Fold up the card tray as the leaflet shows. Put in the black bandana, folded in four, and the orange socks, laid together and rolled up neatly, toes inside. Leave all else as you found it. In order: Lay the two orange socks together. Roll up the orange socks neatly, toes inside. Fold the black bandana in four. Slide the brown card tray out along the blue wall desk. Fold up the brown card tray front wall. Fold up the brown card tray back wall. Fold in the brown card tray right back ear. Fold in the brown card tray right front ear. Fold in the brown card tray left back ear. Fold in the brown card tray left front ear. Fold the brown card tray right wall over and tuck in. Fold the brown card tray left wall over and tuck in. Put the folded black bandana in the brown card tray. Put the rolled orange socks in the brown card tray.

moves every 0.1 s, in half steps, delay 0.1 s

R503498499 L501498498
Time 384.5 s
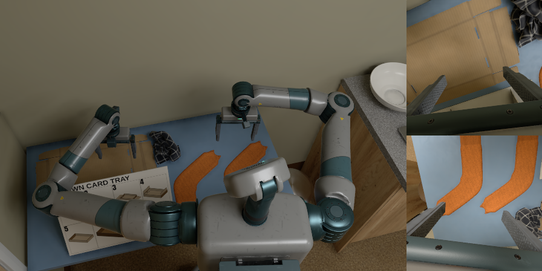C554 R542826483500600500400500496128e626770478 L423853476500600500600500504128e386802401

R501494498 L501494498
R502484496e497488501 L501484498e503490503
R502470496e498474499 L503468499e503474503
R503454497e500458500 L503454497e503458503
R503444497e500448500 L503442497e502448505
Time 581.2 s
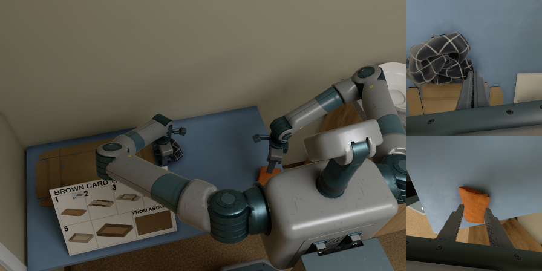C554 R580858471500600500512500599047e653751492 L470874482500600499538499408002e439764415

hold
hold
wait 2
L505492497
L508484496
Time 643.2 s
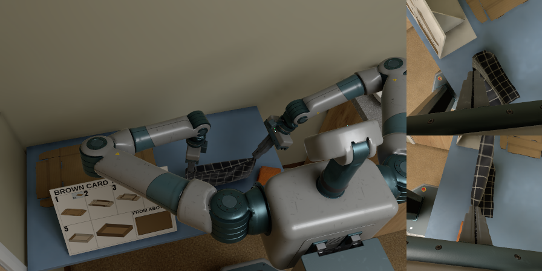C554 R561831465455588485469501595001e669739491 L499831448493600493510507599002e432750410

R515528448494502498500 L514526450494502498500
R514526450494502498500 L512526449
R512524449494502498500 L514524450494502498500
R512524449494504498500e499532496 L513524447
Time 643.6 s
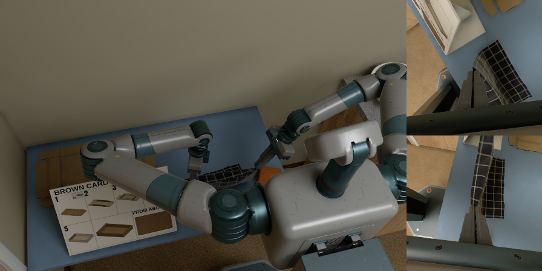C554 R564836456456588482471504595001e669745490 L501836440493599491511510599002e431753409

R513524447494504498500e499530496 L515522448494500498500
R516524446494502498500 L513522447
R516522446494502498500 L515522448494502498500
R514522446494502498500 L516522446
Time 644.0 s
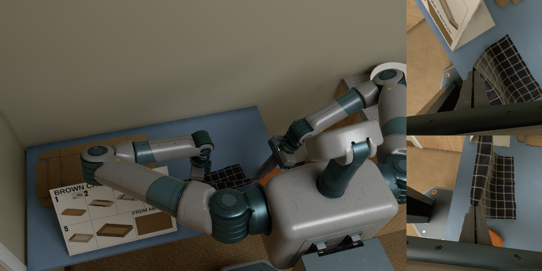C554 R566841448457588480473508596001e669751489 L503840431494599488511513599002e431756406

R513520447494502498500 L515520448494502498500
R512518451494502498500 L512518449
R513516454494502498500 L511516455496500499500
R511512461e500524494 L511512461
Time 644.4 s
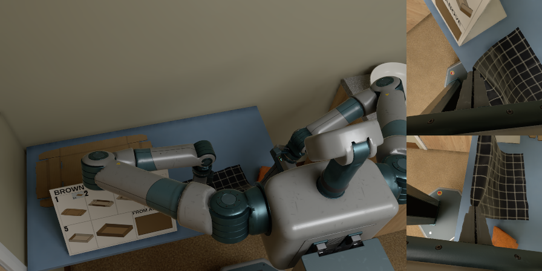C554 R568845438458588478474512596001e670760487 L506845422495599485512515598002e431761404

R510510470498502499500e501516496 L510508470498500499500
L506504481
R503502490
hold
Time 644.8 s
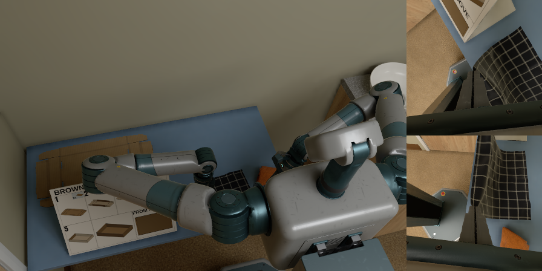C554 R570847433458588477475513596001e670763486 L507846417495599484513516598002e431763403

hold
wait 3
R503498490498500499500 L502498494498502499500
R503500484496500501500 L502500492496504499500
R505500472492502499500 L502500486494506498500
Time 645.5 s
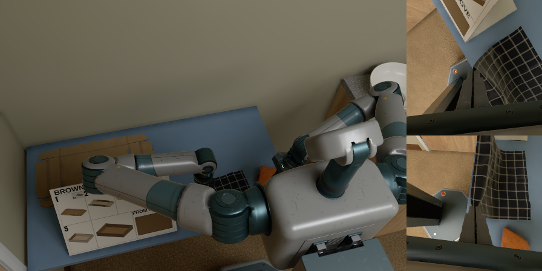C554 R570847433458588477475514596001e670763486 L507846417496599484513517598002e431763403

R507502465492502498500 L504500482492508498500
R509500461490502497500 L505500478490508497500e501496504
R508502456490502497500 L505500478490508497500e500494506
R507500458490504497500 L505500478490508497500
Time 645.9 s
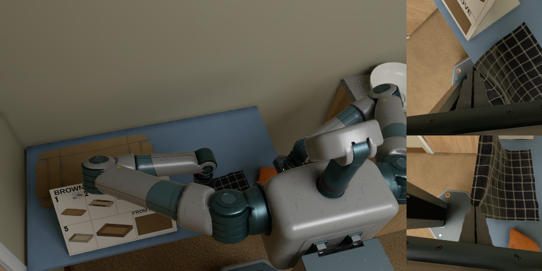C554 R570847428459587473476518595001e670765485 L507847414496598480517520596002e431763403

R507502458490502497500 L502500480490508497500
R507500465492502498500 L502500482492506498500
R506500475494502498500 L502500486494504498500
R501502490496502499500 L501504496
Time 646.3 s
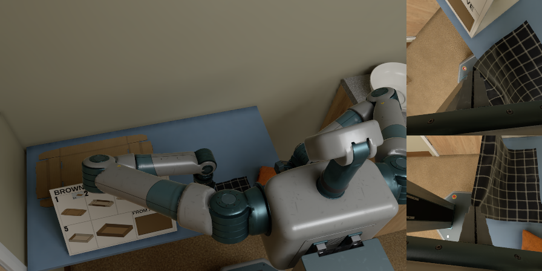C554 R572847422460586469478524595001e669769484 L508847411497597475522525594002e431762403

R498504506e496486507 L498508506497498501500
R495508522498500499500 L495512515497494503500
R494510532498500499500 L495514522497492503500
R491514539496500501500 L493518527498490506500
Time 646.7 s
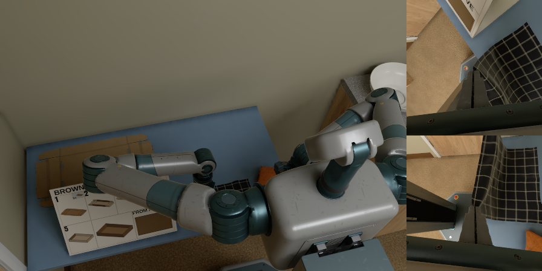C554 R571848422460586468479526594001e669768484 L507848412497596473522527594002e432763403

R490516543 L493520529498490506500
R489518545 L490522530498488508500
R488518544498500499500 L490522530498488506500
R488520542e481478513 L490524530498488506500
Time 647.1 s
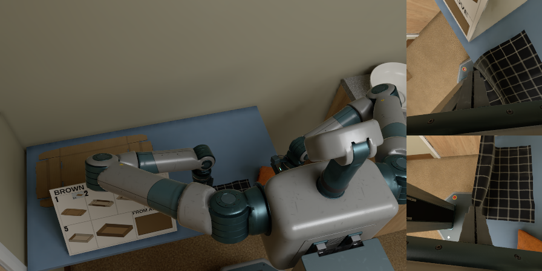C554 R569851429460585466479528594001e669765486 L506852417496596471515529594002e433764406

R488520542496498499500e481478513 L490524530496490505500
R488522542e480484510 L489524532496490505500
R490522543496498499500e480488508 L491522533496490505500
R489524541e479492508 L492522531496490505500
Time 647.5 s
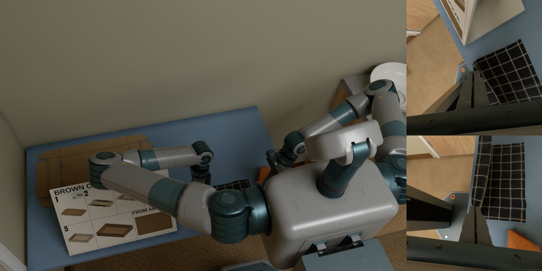C554 R567855437461585464478530593001e666762488 L504856422495595468508532594002e435765408

R489524541496498501500 L492522531498490506500
R487526540 L490524530498490506500
R489526539496498501500 L488524530498490506500
R488526536 L491522529496490505500
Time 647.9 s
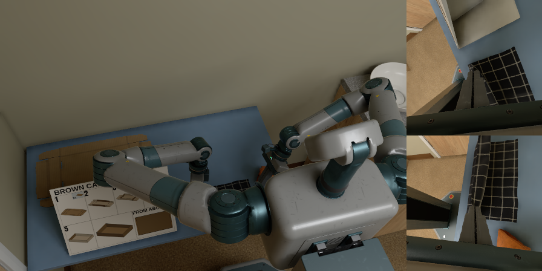C554 R565860445462584461477532592001e662762488 L502861429494594466500534594002e438768412

R489524532 L492518525496492505500
R492520525498500499500 L493516521497492503500
R496514518 L495512515499494504500
R499508510
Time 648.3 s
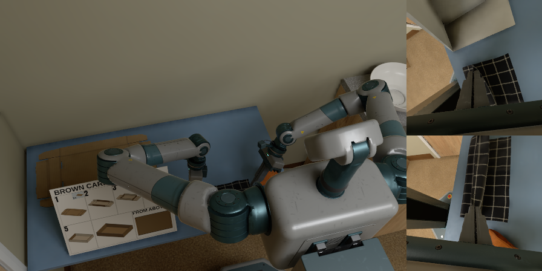C554 R563864450462583460477534591001e660764488 L500864433493593463495536593002e440769413

L501502503
hold
hold
hold
R499502504 L499500504
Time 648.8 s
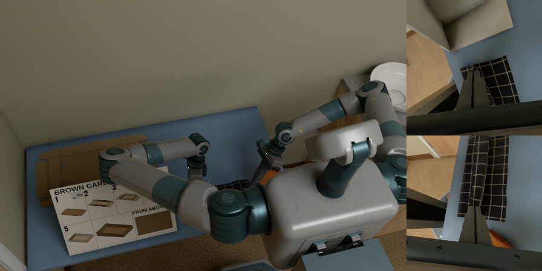C554 R562865452462583459477534591001e660765488 L500865434493593463493537593002e440769414

R499506508500498500500 L497504510497498501500
R497512516498498499500 L494510517497496501500
R494516523 L495516522497496503500e517504520
R493520527496500499500 L494520525497494503500e518506521
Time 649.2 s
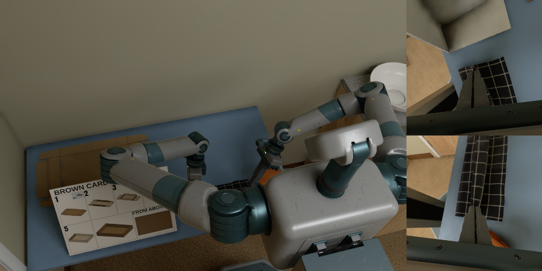C554 R562867454463583458476535591001e659765488 L499867436493592462492538592002e441770415

R494522525 L494522525497494503500e520508521
R494522525 L494524523497494503500
R493522523497500501500 L495526522499494504500
R494526523 L496528520499496504500
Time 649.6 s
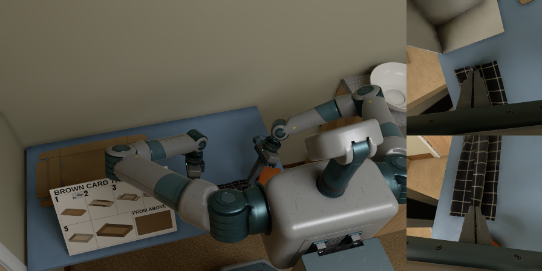C554 R560871459463582457476537590001e657770486 L497872441493591459488540591002e445772419

R494528523498502499500 L496530520501496504500
R494528523 L496530518501496504500
R496530520 L497530516501496504500
R495524515 L498526512501498504500
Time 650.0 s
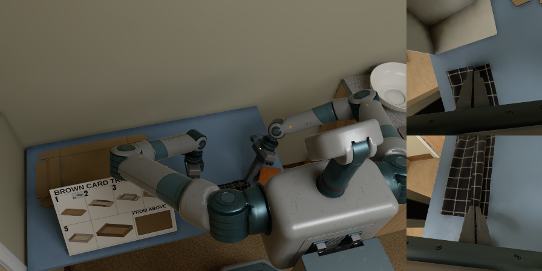C554 R559876463463582456477538590001e655773485 L497876444492591459485540591002e447774420

R497518510 L498520508
hold
hold
hold
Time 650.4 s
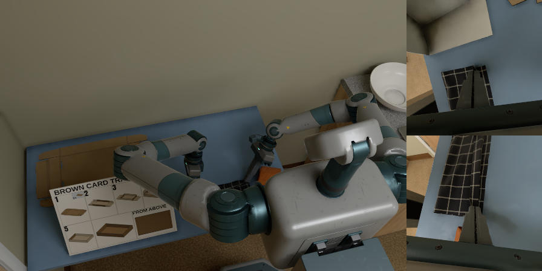C554 R558879465463582456477538590001e654776484 L496880446491591459484539591002e450776422

hold
R501494498 L503494497
R502488494 L504488495
R505480491 L505478491
R507472485 L504470487
R508468482 L508466482
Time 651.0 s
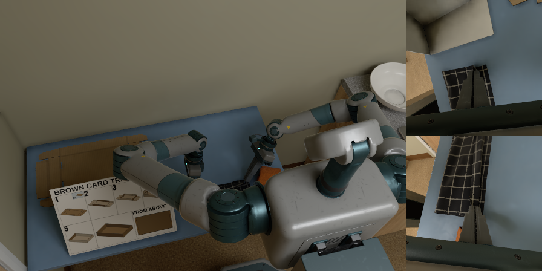C554 R559877464463582456477537590001e655774485 L497878445491591459484539591002e448775421

R507468479 L507466479
R507470477e508478509 L508470475
R510472476e508478507 L509472473e490486499
R511474474e511480506 L511474472
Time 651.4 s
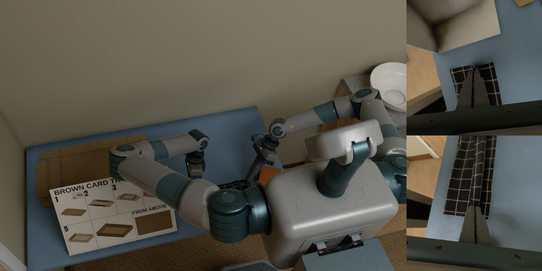C554 R560872462463582457477537590001e657771486 L498873442491591459484539591002e446773420

R511476474e510486503 L511476472498502499500
R508482475e508490502 L511482474
R507488479e504494501 L507488479
R503496490 L504496489
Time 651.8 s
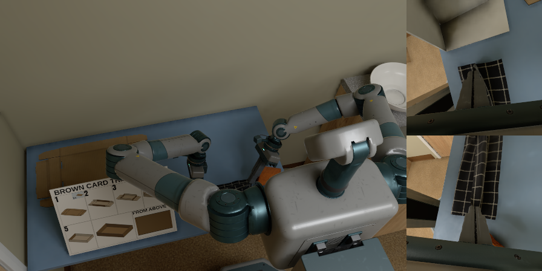C554 R561869457463582457477537590001e658768487 L499869438491591459485539591002e445771419

R500506500 L501506498
R499518508 L500518506500498500500
R498524512 L498526512
R498530512 L498530514
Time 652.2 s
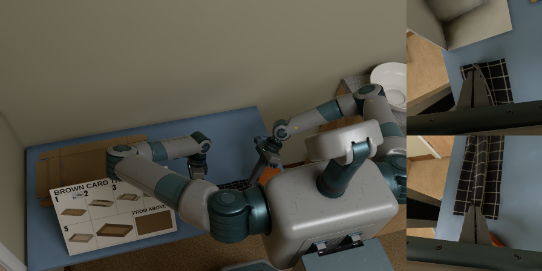C554 R562869457463582456477537590001e658768487 L500870437491591459485540591002e445772419

R498532512 L498532512502498501500
R498532512 L497532510
R499530510 L497532510
R498526508 L498526508
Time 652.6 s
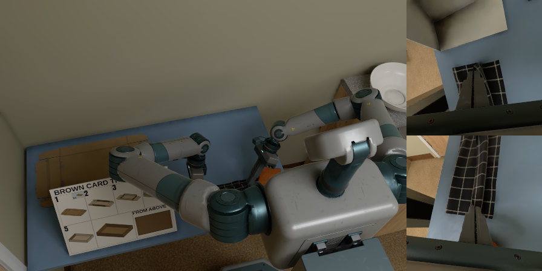C554 R561876460463582456477538590001e656773485 L499876440491591459484539590002e447775419

R498520506 L500520506
hold
hold
hold
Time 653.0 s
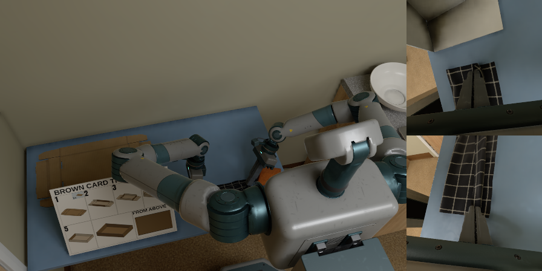C554 R560879461463582456477538590001e656775484 L499880441491591459484539591002e448777420

hold
R503488499 L501488498
R503476497502500501500 L503476497500502500500
R504458493504500501500 L504458495503504499500
R504444487504500501500 L505446491503508499500
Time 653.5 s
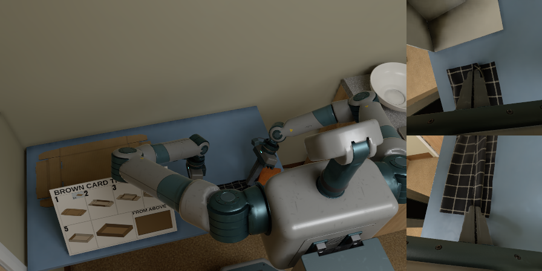C554 R561877461463582456477537590001e656774485 L499878441491591459484539591002e448776420

R506436481504500501500 L504438489503508499500e481464500
R509436473504500501500 L505436485503510497500
R511440468504500501500e512450514 L507438477503510497500
R512442462504500501500 L509440471503510497500
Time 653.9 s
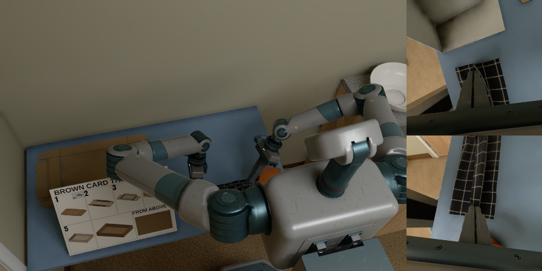C554 R562866458462583459477534591001e660764488 L499867439490592462490537592002e443769418

R512448456 L511446461501508496500
R514452450502498501500 L511450455501508496500
R514460444502498501500 L514456450501508496500
R515464442 L513462447501508496500
